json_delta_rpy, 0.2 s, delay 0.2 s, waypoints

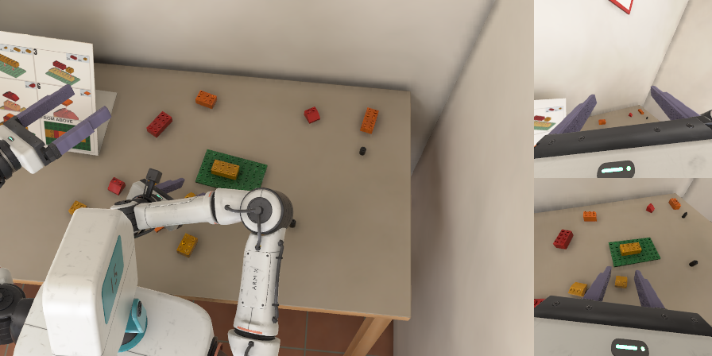R 460 7 63, 66 -26 -71, -37 -93 0, 54. L 438 183 410, 86 -51 -7, -44 -80 41, 128. Base. Camera -165 -304 1520, 43 9 -90, 24 -97 2

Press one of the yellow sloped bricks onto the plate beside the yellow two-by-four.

{"right": {"position": {"x": -0.1, "y": 0.1, "z": 0.0}, "rotation": {"roll": -0.1, "pitch": 0.3, "yaw": 0.4}}, "left": {"position": {"x": 0.0, "y": 0.1, "z": -0.1}}, "base": {"forward": 0.1, "left": 0.1, "turn_left": 0.0}}
